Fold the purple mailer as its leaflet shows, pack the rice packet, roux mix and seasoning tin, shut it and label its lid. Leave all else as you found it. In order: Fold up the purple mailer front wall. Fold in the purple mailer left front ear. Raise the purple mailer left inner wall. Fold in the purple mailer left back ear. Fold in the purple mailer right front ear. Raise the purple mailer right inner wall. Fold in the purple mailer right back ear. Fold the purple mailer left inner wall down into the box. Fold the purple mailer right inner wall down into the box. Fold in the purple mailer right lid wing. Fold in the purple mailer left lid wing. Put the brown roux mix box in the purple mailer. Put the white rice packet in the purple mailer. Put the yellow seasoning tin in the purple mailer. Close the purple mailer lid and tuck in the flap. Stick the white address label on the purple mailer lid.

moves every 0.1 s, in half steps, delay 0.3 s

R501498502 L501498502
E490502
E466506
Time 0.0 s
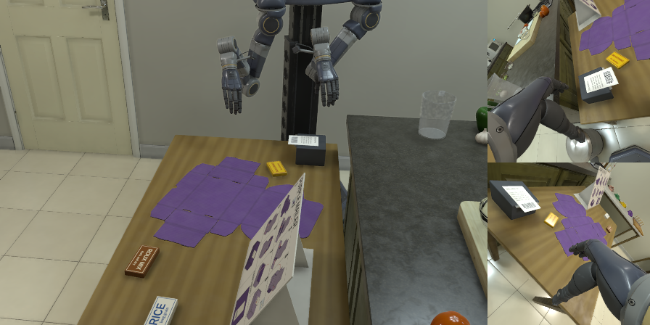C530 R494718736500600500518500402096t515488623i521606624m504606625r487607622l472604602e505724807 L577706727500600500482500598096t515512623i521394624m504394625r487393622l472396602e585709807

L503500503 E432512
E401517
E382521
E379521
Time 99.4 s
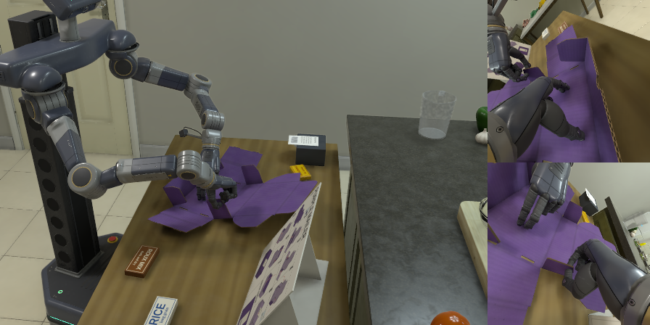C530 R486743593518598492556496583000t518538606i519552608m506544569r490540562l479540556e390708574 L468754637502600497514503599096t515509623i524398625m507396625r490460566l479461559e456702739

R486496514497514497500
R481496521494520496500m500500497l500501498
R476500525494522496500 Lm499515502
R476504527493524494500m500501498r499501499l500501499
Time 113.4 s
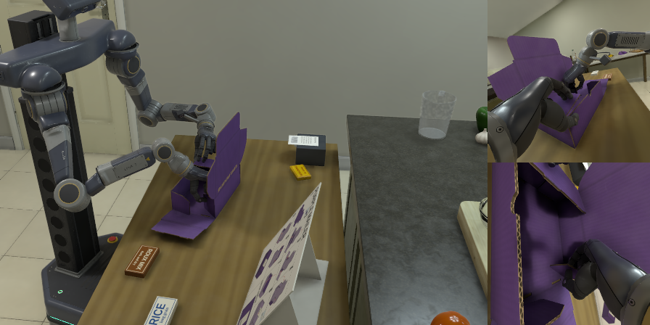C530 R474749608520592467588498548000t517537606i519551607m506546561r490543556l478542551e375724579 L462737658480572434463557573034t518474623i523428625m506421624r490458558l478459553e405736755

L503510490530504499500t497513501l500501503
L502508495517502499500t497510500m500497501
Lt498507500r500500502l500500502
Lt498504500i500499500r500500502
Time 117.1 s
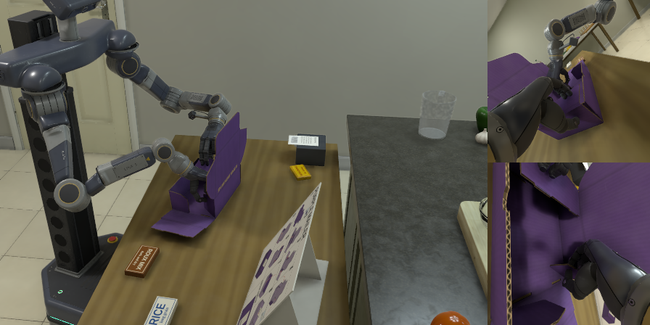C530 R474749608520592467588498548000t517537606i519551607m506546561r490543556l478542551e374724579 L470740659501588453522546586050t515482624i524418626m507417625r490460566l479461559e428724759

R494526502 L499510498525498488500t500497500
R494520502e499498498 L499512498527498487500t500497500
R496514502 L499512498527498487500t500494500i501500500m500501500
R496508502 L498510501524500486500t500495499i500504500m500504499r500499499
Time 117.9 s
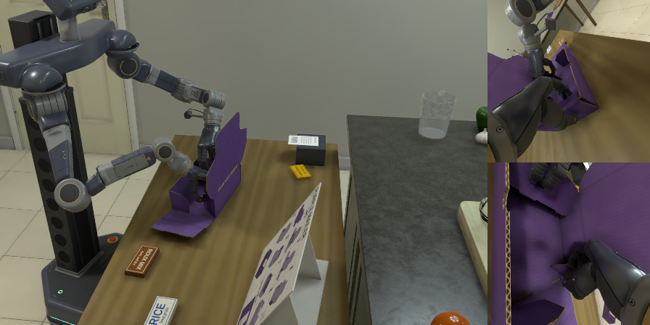C530 R473748608519592467588499548000t517537606i519551607m506546561r490543556l478542551e375723579 L471744660518597484530510595041t515473624i524417625m507418625r490460566l479461559e441712759

L495506498521500489500t500497500i500504500m500503500
L497504499518500491500
L498504501507500495500t500497500e510486494
L499500503492500501500t500496499i500503499m500502499
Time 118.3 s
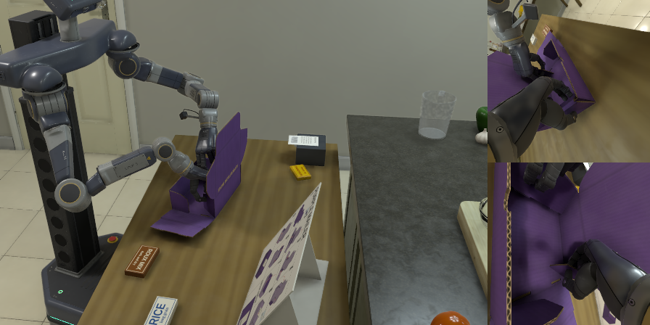C530 R473748608519592467588499548000t517537606i519551607m506546561r490543556l478542551e375723579 L471745660527596503529488595033t515470623i523421625m507422625r490460564l479461557e448705755

L500498504481500506500t500495499i500504500m500503500
L500496504475500508500t501494498m500503499
L502494504475500508500i500505500m500503500r500499499l500499499
L502494504479500506500t501492498i500505499m499504499
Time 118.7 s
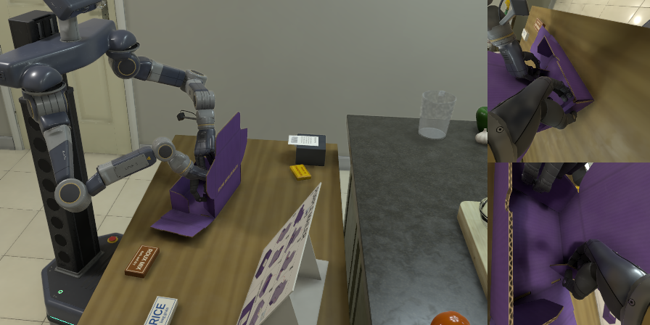C530 R473748608519592467588499548000t517537606i519551607m506546561r490543556l478542551e375723579 L471745661530595508529483594029t515469624i523423625m507425625r490460563l479461557e450703754

L501496502484500504500t501491498i500506499
Lt501490497m500504499r500500499
L500498500498500501500t500489497i499506499m500504499l501500499
Lt500488496i499506499m500505499r500500499
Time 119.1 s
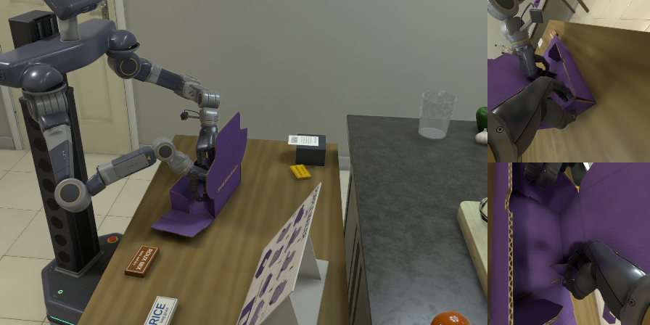C530 R473748608519592467588499548000t517537606i519551607m506546561r490543556l478542551e375723579 L471745661525596491529501596026t516467623i524425625m506427625r490459563l478460557e442709760

L497498499t500487496i499507499r500500499
Lt501486495m500505499l500500499
Lt501485495i499507499m500505499r500500499
Lt501484495m500506499
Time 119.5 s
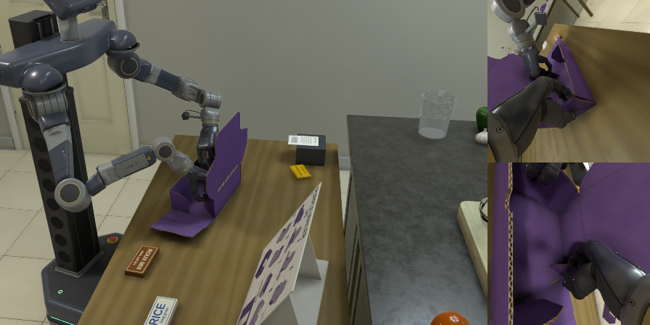C530 R473748608519592467588499548000t517537606i519551607m506546561r490543556l478542551e375723579 L472744661524596488529505596022t516465623i523428625m506429624r490459562l479460556e440711760

Lt501483494i499507498m500506498
Lt501483493i500507498m500507498r500499499
Lt500482493i500508498m500508497l500500499
Lt501481492
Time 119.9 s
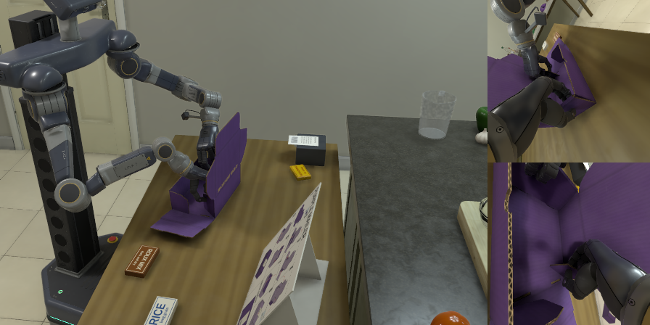C530 R473748607519592467588499548000t517537606i519551607m506546562r490543556l478542551e375723579 L472744661524596488529505596016t516463623i523431625m506432624r490459561l479460555e440711760

Lt501480492i499509498m499508497
Lt501479491i499510498m499509497r499500499
Lt501478491m499510497
Lt501476489i499511497l500499499
Lt501475489m500511496
Lt501474488i498512497r500499499
Lt501473487m500511496
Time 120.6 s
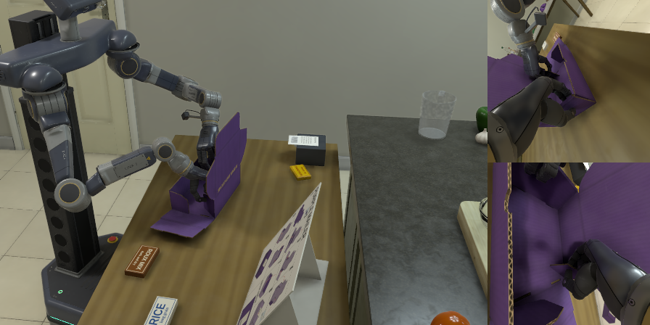C530 R473748607519592467588499548000t517537606i519551607m506546562r490543556l478542551e375723578 L472744661524596488529505596014t516462623i524432625m506433624r490458559l478460554e440711760

hold
Lt502472486i499513496m499512495r500500499l501500499
L498498496502500499500t501478490i499510497m499509496
L497502493507502497500t500492497i500503499m500503499l501500500
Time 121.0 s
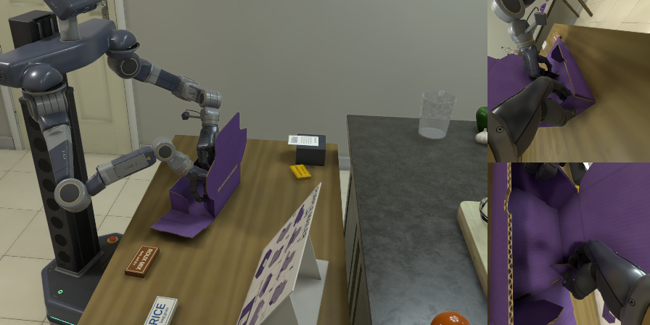C530 R473748607519592467588499548000t517537606i519551607m506546562r490543556l478542551e375723578 L472744661524596488529505596013t516461623i523433625m507433624r490458558l478459553e440711761

L495504489517502493500t500501500i500499500m500499500r500500501l500500501
L493506483523500488500t500502500i500497500m500497500
L492510481527500487500t500501499i500496500m500495500
L494510485525502488500t500500499i500496500
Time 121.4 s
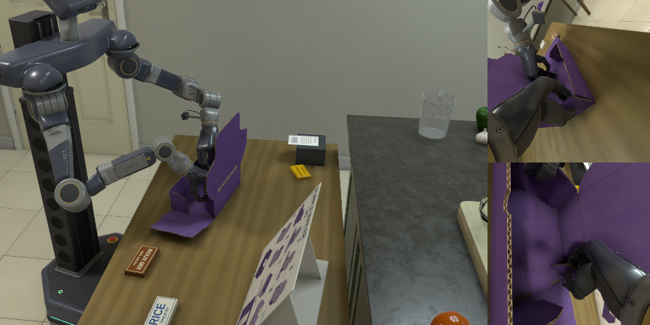C530 R473748607519592467588499548000t517537606i519551607m506546562r490543556l478542551e375723578 L472745661525596491530501595015t516463623i523433625m507434624r490458558l479459552e442710760

L495510489520502492500e533470469
L495506493511500495500t500494498m500501500e520480481
Lt500492498m500503500e507494491
L497502499502500499500t500490498
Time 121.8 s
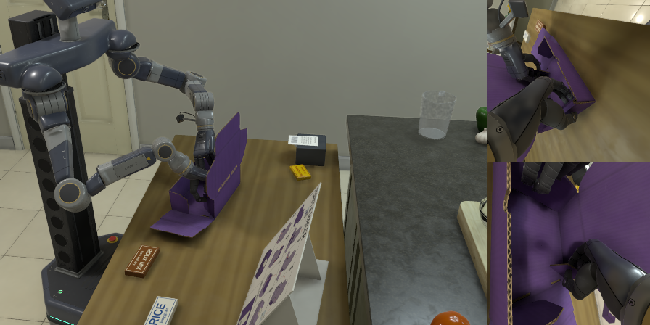C530 R473748607519592467588499548000t517537606i519551607m506546562r490543556l478542551e375723579 L471746658533594508530481594028t516472624i523428625m507429624r490458559l478459553e450704753

Lt500492498i500501500m500501500r500502507l501502506
Lt502478493i499510499m499508498r500502505l501502504
Lt504464484i499518495m499515494r500501501l501500501
Lt504460481i498519495m499517493l501500498
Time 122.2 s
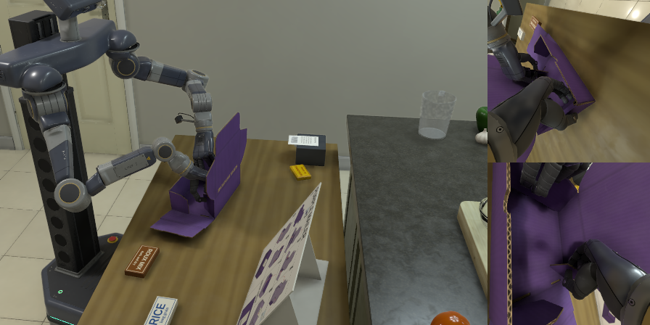C530 R473748607519592467588499548000t517537606i519551607m506546562r490543556l478542551e375723578 L471746658534593512529477593029t516472624i523427625m507430624r490458559l478459553e452701751

Lt504462481i498516495m499516494r500500497l501500498
Lt503463482r500500497l500500498
Rt504522484i505480483 Li499513495m500513495l500500498
Lt502469484i499511496m500511496r500499497l500500498
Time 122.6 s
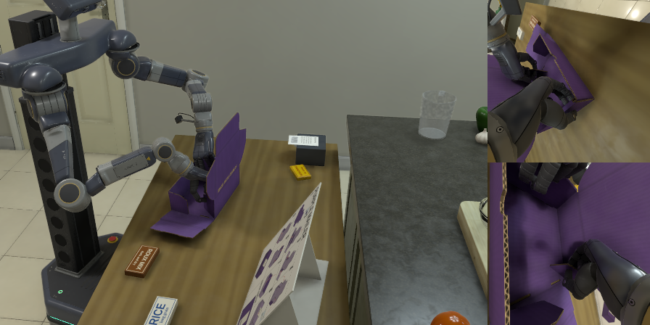C530 R473748607519592466588499548000t517537606i519551608m506546562r490543556l478542551e375723578 L471747659534593512529477593015t517466622i523435624m506436622r490459562l479460556e452701751

L500500494497500499500r500499497l500499498
L498498496490500502500t501469483
L500496500483500507500r500499498l500499498
L502494504478500509500l500499499
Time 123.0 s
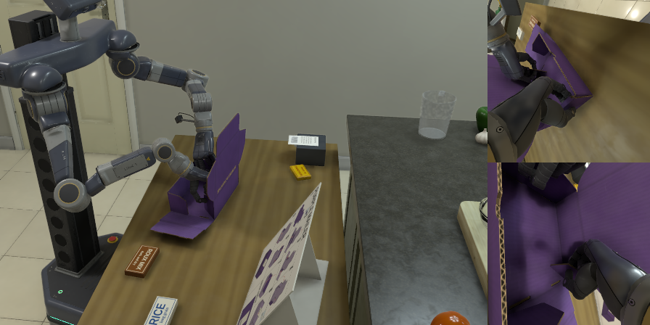C530 R473748606519592466588499547000t516537606i519551608m506546562r490543556l478542551e374723578 L471747659534593512529477593004t518460622i522441623m506441622r490459559l479460553e452701751

L503492507473500509500m500511494r500499499l500499499
L503490507475500508500r500499499
L502490506480500508500t501471484m500513493
hold
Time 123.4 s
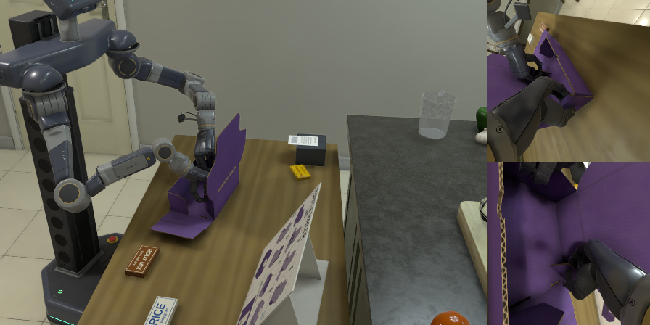C530 R473748606519592466588499548000t516537606i519551608m506546562r490543556l478542551e374723578 L471746660530596500530490595004t517459621i522440623m505440623r490458556l478459551e448705756

Lt501473485i499513495m499515492
hold
hold
L499498498497498499500
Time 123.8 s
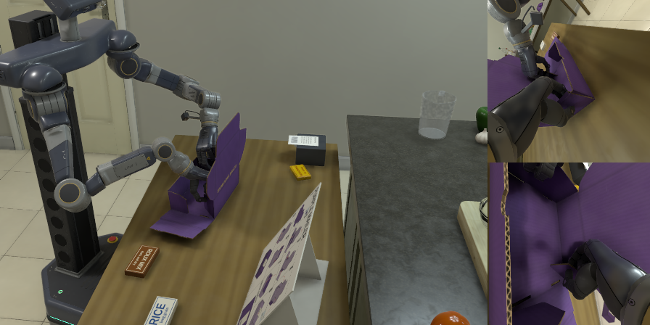C530 R473748607519592467588499548000t516537606i519551608m506546562r490543556l478542551e375723578 L471745661525596489530503595003t516458621i522439623m506439623r490457556l478458551e441710760

hold
hold
L498498496501500508500t500476488i500511496m501513494
L500502496505502517500t499483492i500507497m501509495
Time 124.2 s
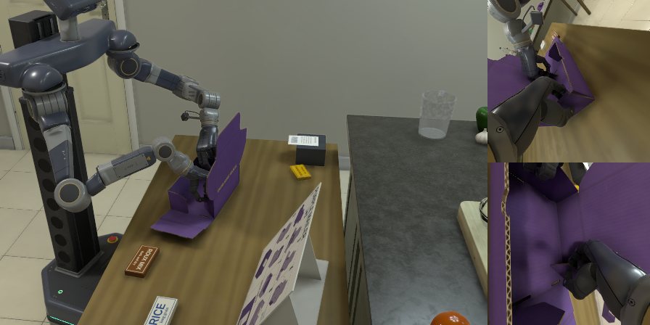C530 R473748607519592467588499548000t516537606i519551608m506546562r490543556l478542551e375723578 L472745661525596489530503595003t516458621i522440623m504439623r490457556l478458551e441710760

L502504495506502526500t498488495i500505498m501507496
L502506495507500527500t497490497i500503499
L501508493506500526500t497492497i500501499m500505497
L500512494505500522500t497492497i500499500m500503499
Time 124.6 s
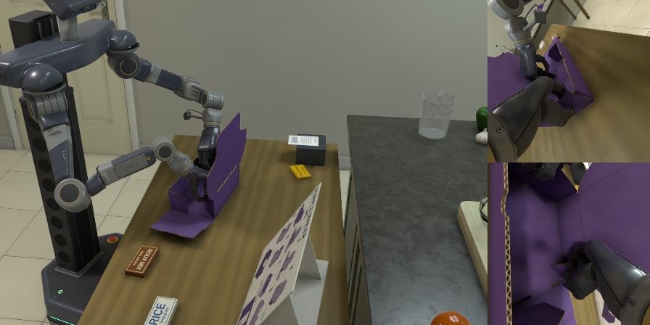C530 R473748607519592467588499548000t516537606i519551608m506546562r490543556l478542551e375723578 L472746661517598491530503595004t516458621i523440623m506439623r490457556l478458551e443709759

L500522496503500514500t498492497m500501500e509500485
L501532497t500491497m500499501e501504493
L502536499t504489497
L501538502
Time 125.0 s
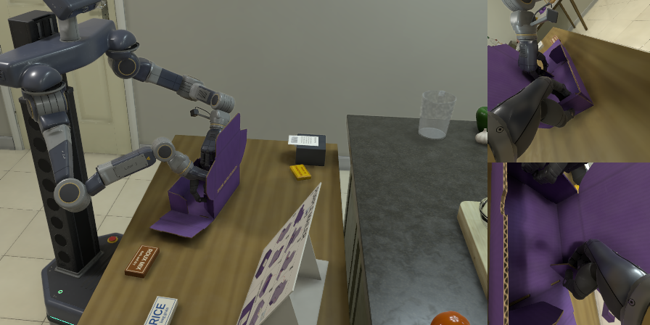C530 R473748607519592466588499548000t516537606i519551608m506546562r490543556l478542551e375723578 L471746660500600494530505595007t513463623i523440623m506441622r490457555l478458551e447708754

L501538502t504489496i500499500
Lt503489496m500499500
Lt502493498i500498501m500498501r500501504l500501501
Lt502500500i501498502m500497502r500502508l501502505
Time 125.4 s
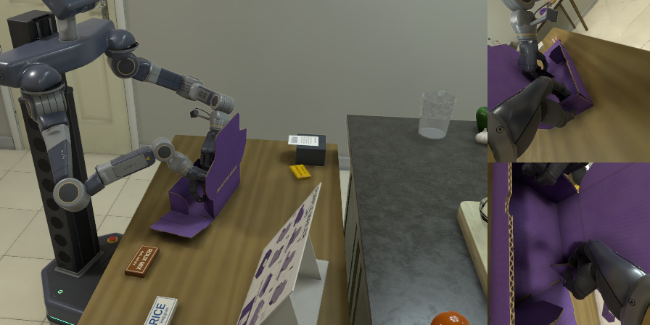C530 R473748607519592466588499548000t516537606i519551608m506546562r490543556l478542551e375723579 L471747659502600493530506595010t514464623i523439623m506440623r490457553l478458551e447708754

Lt501505501i501497502m500496502r500504510l501501506
Lt501506501r500502512l501501507
L500534506506500508500t501505501r499501513
Lr499499514l501501503
L500536506t500501500r499499514
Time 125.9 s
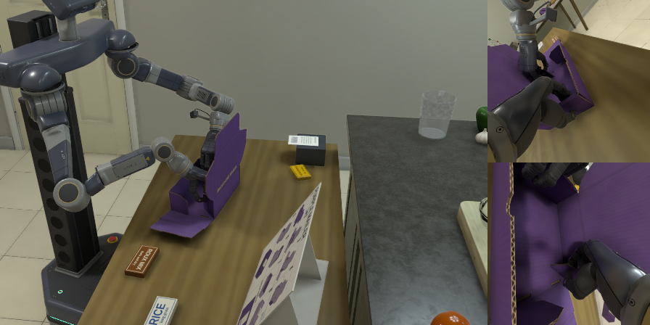C530 R473748607519592466588499548000t516537606i519551608m506546562r490543556l478542551e375723579 L471747659502600493530506595016t515468624i524436625m506437624r490459554l478460555e447708754

Lt500499500r500499514
Lt499500500i500499500m500499501r500498514
L500526504t500507500i500492500m500492501
L500506504r499497514
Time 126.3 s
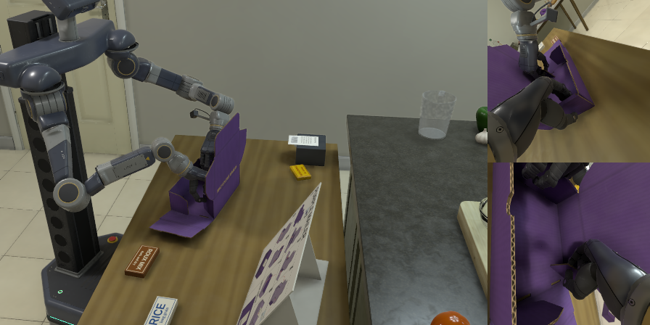C530 R473748607519592466588499548000t516537606i519551608m506546562r490543556l478542551e375723579 L471747659503600492530507595021t515472625i524435625m506436625r490461558l479461559e446708754

L498480501r499496513
L497454499r499497510
L496434500r500499503e523462499
L492430501r500501496e520460502
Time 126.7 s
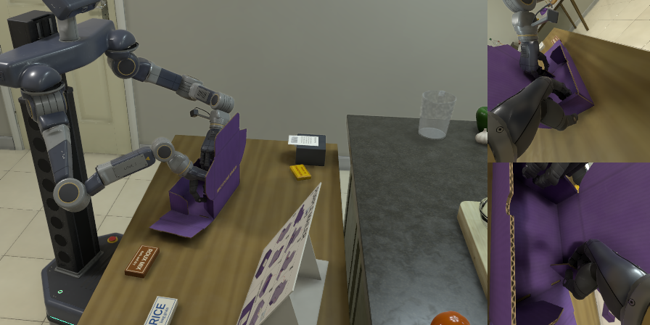C530 R473748607519592466588499548000t516537606i519551608m506546562r490543556l478542551e375723579 L471746660502600493530506595032t515476625i524430625m506430626r490461566l479461560e447708754

L494452502r500501494
L496480502
Lr500500497
Lr500500498
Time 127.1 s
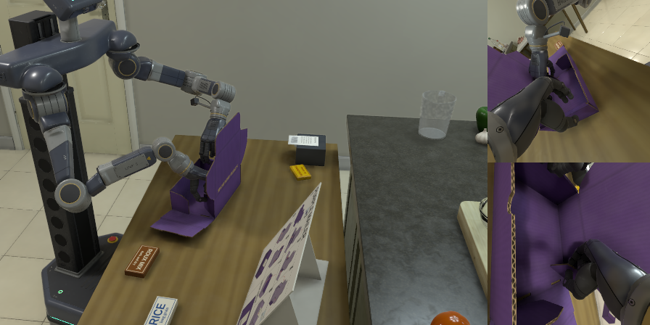C530 R473748608519592467588499548000t516537606i519551608m506546562r490543556l478542551e375723578 L471734660499600495530505595036t515479625i524427625m506428626r490458574l479461560e451701754

Lr500500498
hold
Lr500501498
L498502501
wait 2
Rt505521485i505481484 L499500498500498500500
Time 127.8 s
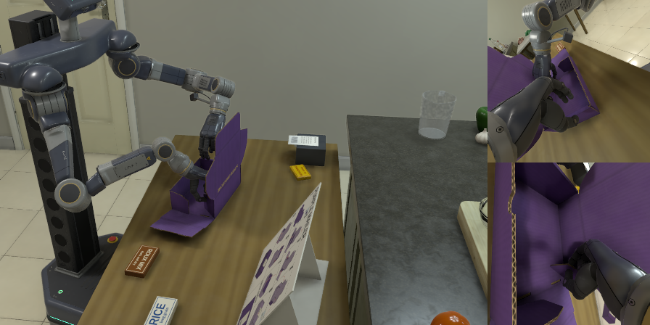C530 R473748608519592467588499548000t516537606i519551608m506546562r490543556l478542551e375723579 L471731660499600495530505595036t515479625i524427625m506428626r490459568l479461559e451700754

R498502501t502511494i502490493 L500498489500490500500t500509500i500491500m500491500
R496498502t500499500i500499500 L500498478502482499500t500511500i500489500m500488500
R496496500501496502500t500498500i500501500 L500498468504474498500t500510500
R494494496503490501500t500497500i500503500 L501498461503466497500
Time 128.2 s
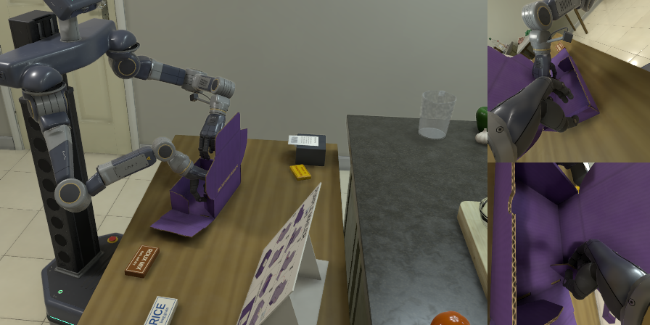C530 R473748608519592467588499548000t516537606i519551608m506546562r490543556l478542551e375723579 L471732660499600495529505595036t515479625i524427625m506428626r490460567l479461559e451700754

R490494491503482501500t500496500i499504500 L500496457503464497500
R485494489503472503500t500492500i498511500m500499503r500498502l500499502 L500496459504464498500e520478475
R482494488504468505500t500490501i498513500m500499506r500499503l501498503 L500504457504462498500e519482468
R481494486504466505500t501493501r500498507l501498505 L501512456504464498500e516492465
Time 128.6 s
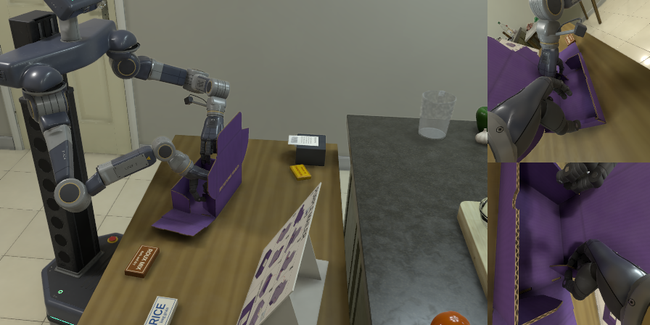C530 R473748608519593468586500551000t516535607i519552608m506545563r490543556l478542551e374722578 L471731653500600497511503599058t515489625i524417625m506416626r490460567l479461559e453699751

R481490486505468502500t501499500m500500506r500500505l500499504 L500532463502472499500
R485484489505472502500m500500505r500499503 L498552473502480499500
R491468495503482503500m500499505r500500502l500500502 L495570483
R497452497r500500502 L496578491e485536491
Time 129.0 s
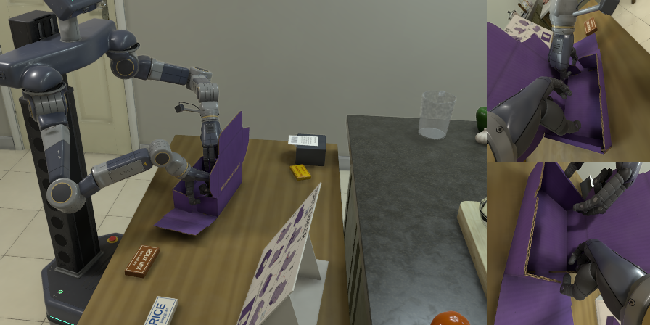C530 R469747605523594476572501570014t516525607i517565608m506544568r490542559l479540554e371720573 L472732644501600501483500599059t515490625i524417625m506416626r490460567l479461559e457696745

R494454496502504504500r500500502l501500502 L496570495e487530495
R490462487505512507500r500500502 L497556499e488524496
R482474477511520511500 L498544501
R479484470514524514500r500499501l500500501 L498534501
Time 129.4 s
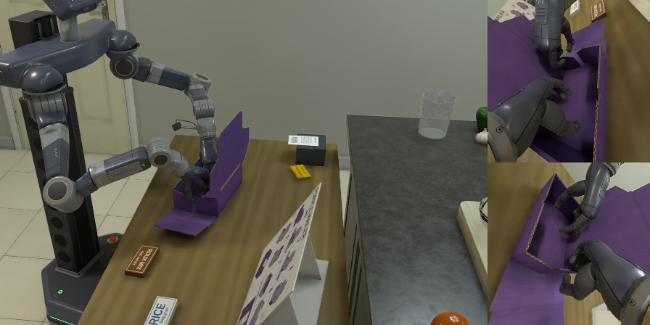C530 R468740603525595481561500579013t517527607i517566608m506543573r490541563l478539558e372716570 L472747639501600502475499597059t515490625i524417625m506416626r490460567l479461559e455702741

R482492471512522514500r500499501 L497532503i500498500
R488496477511516511500 Lm501498500
R495498487507508506500
Li500496501
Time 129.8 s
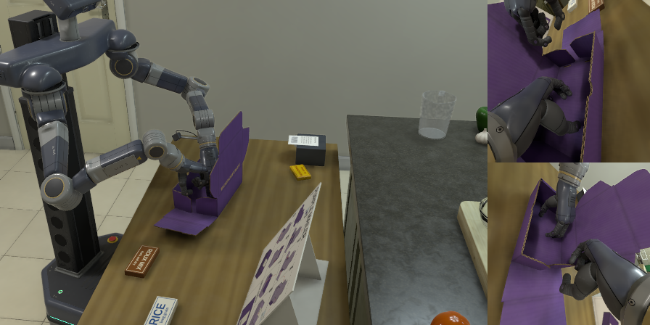C530 R464734599515598486571499570013t517527607i517567608m506543574r490541565l479539559e371713568 L471754638502600500475500597058t515491624i524418625m506417625r490460567l479461559e453706741

Lm501497501
Lt501498500i500495501
Lm500497501
Rt501497504i500504506m499500505 Li500494501
